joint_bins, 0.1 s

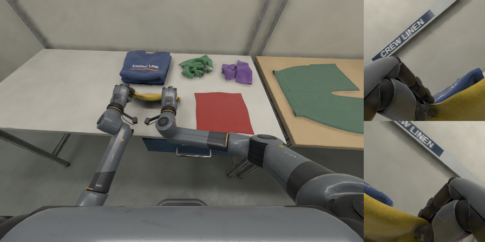R joints 44 18 -77 80 -46 -76 106, 629 65 916, 79 -4 -61, 61 -4 79, 0, tips 16 35 123, 24 51 125, 6 53 126, -13 48 121. L joints -4 15 -9 100 -33 -8 48, 636 252 923, 79 -6 -62, -61 4 -79, 0, tips 16 -36 124, 24 -52 125, 6 -50 126, -13 -48 121. Torso joints 658. Base. Head 0 55. Camera 122 0 1402, 57 0 -82, 0 -100 0

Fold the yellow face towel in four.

125 128 126 130 126 125 128 0 128 128 128 128 128 128 128 128 128 128 128 128 122 131 126 132 130 128 129 0 128 128 128 128 128 128 128 128 128 128 128 128 128 128 128 128 128 128
